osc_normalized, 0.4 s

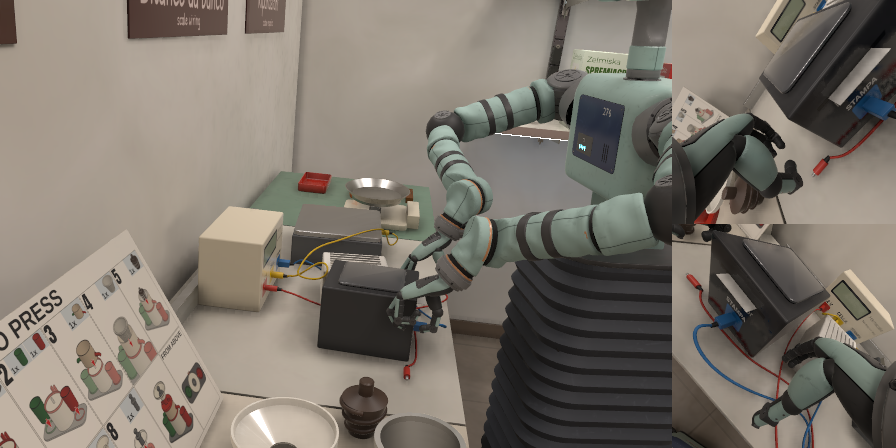R 404 65 73, -17 9 -98, 98 -3 -18, 74, tips 12 -4 105, 18 83 105, 3 83 105. L 478 285 84, 2 10 -100, -98 22 0, 11, tips 15 -23 91, 14 -56 91, 5 -36 62. Base. Camera 708 1202 574, -9 -95 -31, -99 6 8

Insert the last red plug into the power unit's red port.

[-0.006, -0.083, 0.343, 0.000, 0.000, 0.000, -0.84, 0.000, 0.000, 0.000, 0.000, 0.000, 0.000, 0.000, 0.000, 0.000, 0.004, 0.000, -0.254, -0.025, -0.003, 0.057, 0.72, 0.000, 0.000, 0.000, 0.000, 0.000, 0.000, 0.000, 0.000, 0.000, 0.000, 0.000, 0.000]
